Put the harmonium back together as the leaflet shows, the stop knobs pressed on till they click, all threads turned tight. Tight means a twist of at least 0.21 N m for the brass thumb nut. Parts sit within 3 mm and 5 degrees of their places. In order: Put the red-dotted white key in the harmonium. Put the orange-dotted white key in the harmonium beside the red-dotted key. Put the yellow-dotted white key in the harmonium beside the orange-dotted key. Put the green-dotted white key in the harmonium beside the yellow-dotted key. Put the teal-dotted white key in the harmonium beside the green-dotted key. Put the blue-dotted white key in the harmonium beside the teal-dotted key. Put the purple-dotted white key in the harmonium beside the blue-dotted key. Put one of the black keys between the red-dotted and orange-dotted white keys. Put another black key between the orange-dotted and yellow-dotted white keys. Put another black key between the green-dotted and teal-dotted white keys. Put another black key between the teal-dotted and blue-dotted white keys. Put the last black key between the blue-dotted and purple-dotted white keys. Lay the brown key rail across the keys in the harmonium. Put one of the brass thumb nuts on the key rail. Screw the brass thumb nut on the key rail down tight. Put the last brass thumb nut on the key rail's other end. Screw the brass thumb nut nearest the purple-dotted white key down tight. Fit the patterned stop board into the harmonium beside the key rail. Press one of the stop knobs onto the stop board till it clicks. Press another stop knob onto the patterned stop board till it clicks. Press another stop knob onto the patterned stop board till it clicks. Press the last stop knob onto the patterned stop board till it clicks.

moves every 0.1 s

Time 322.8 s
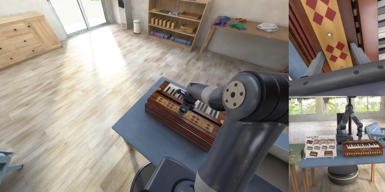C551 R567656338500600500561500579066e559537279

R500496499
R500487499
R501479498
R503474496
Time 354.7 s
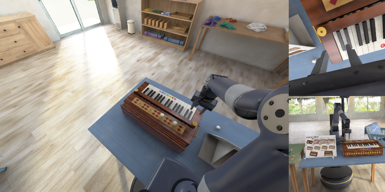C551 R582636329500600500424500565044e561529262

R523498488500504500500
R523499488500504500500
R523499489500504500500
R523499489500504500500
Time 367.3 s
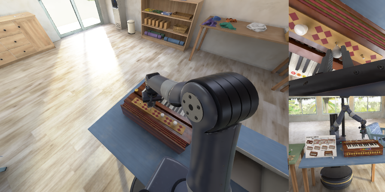C551 R513645343500600500401500487022e536537277

R501503495
R501504496
R501504497
R500505499
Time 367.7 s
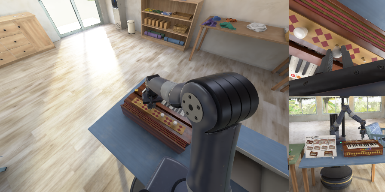C551 R514647342500600500401500487022e535537277

R500505499
R501506500
R501505500
R501504500
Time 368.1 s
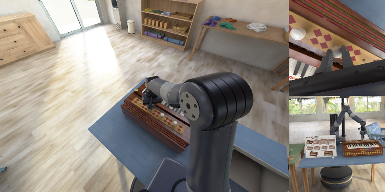C551 R514649342500600500401500487022e535538279

R501504500
R501507500
R501509500
R501510500
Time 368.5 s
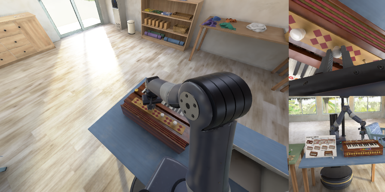C551 R513650343500600501401500487022e535538279

R501499500
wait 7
R501498500
hold
hold
R501498500500501500522
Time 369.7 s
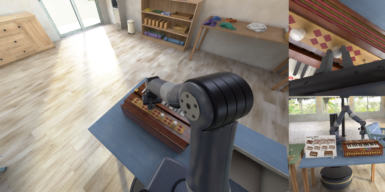C551 R514649342500600500401500487022e535538279

hold
hold
hold
hold
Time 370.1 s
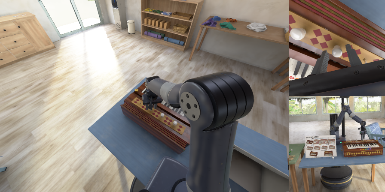C551 R514649342500600500401500488044e535538279

hold
R500495499
R500486499
R502478499
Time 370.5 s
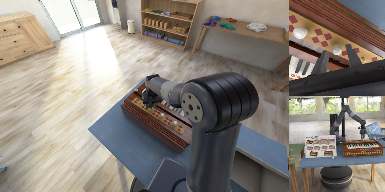C551 R514645342500600500401500488044e536537277

R504475499500501500500
R510480498500503500500
R518489497500504500500
R524496496500505500500
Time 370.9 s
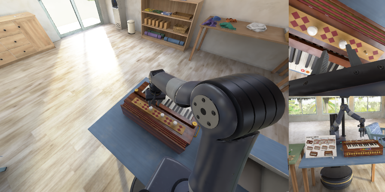C551 R519638342500600500400500492044e539534273

R526498496500505500500
R526498496500505500500
R526499496500504499500
R526499496500504499500
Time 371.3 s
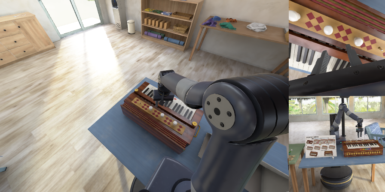C551 R530638340500600500400500499044e543532271

R525499497500505500500
R528499497500505500500
R532500495500506500500
R539499494500507500500
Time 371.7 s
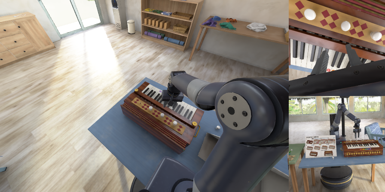C551 R543638339500600500400500508044e548531269

R549499494500509500500
R556499493500510500500
R560499492500511499500
R562499492500511499500
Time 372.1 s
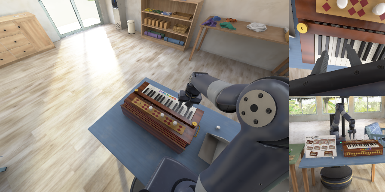C551 R567638336500600500403500523044e556530267

R562500492500511499500
R562500492500511499500
R562499491500512500500
R563500491500512500500
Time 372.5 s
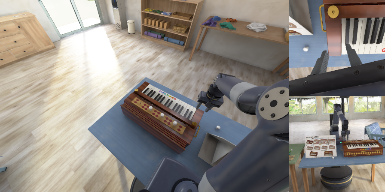C551 R594638333499600500408499540044e566532267

R561504492500512499500
R558511493500513499500
R556520493500514499500
R550529494500514499500
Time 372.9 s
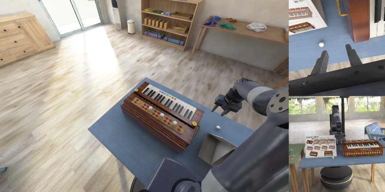C551 R619644330500600500418500557044e578537271

R544537495500515499500
R536542496500514499500
R531545496500514499500
R525541497500512499500
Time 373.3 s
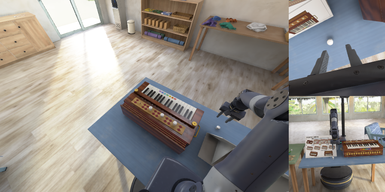C551 R634663328500600499432500573044e591547278

R520534497500510500500
R514524498501507500500
R510519499501505499500
R506513499500503499500
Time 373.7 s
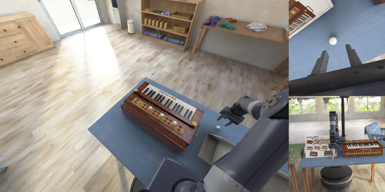C551 R640673328500600500439500579044e598555282

hold
hold
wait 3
R499499499
hold
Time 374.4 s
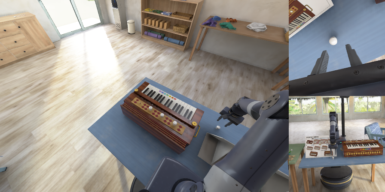C551 R640674328500600500440501580044e599556282

hold
R499505496
R498512494
R498517492501500500500
R498520492
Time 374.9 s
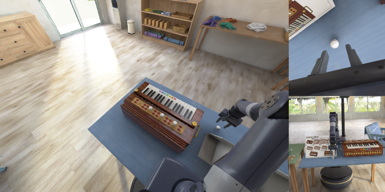C551 R640679326500600500440500580044e600558283

R499519494
R499517497500499500500
R499515499
R500512500
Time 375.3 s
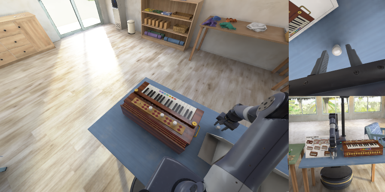C551 R639687324500600500439500579044e603562285

R500507499
hold
hold
hold
R499499500500500500460
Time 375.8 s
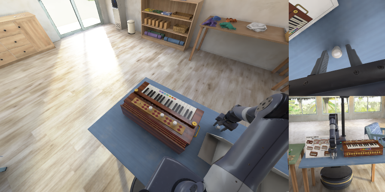C551 R639689324500600500439500579044e603563285

R499499500500500500460
R500499499500500500461
hold
hold
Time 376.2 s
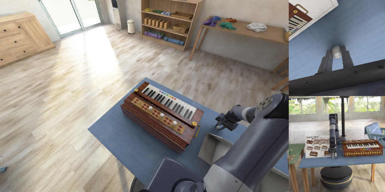C551 R639688324500600500439500579023e603563285

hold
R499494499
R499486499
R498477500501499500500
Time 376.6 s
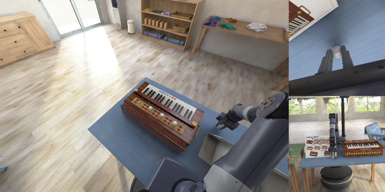C551 R639685324500600500439500579022e602562284

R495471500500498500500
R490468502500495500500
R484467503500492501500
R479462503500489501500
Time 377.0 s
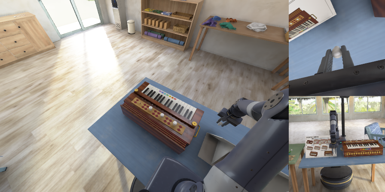C551 R634671326500600501432499573023e596553281

R474454505500486500500
R469450506500484500500
R466450507500484500500
R462455508500484500500
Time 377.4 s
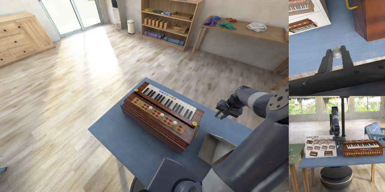C551 R621650329501600501417500555022e584541274

R455460510500484500500
R450470511499484501500
R445478512499485501500
R443488513500487501500
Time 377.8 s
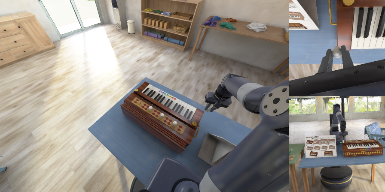C551 R598638334500600500406500534022e571533269

R441495513501487500500
R441499514500488500500
R441499514500488501500
R440499514500488501500
